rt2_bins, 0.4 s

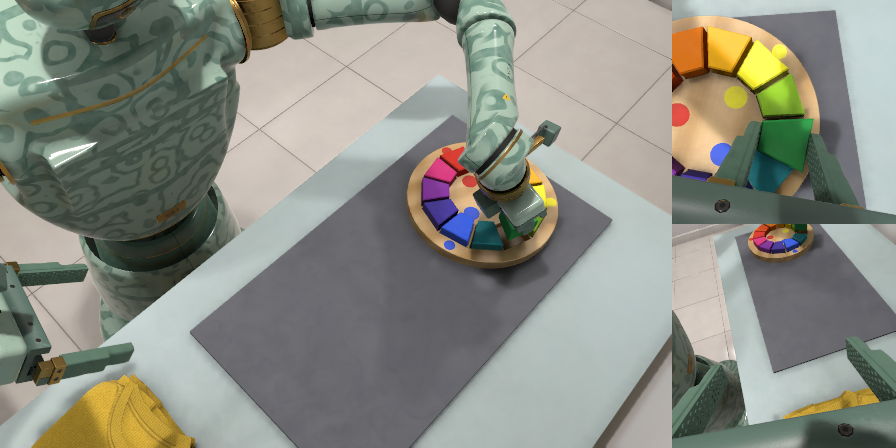R 444 -187 1012, 8 77 -63, 100 -6 5, 110. L 597 375 846, 11 41 -91, 97 -25 0, 43. Base. Camera 825 -171 1600, -43 36 -83, 64 77 0

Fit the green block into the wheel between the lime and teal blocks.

0 128 128 128 128 128 128 0 129 128 120 128 128 128 174 128 128 128
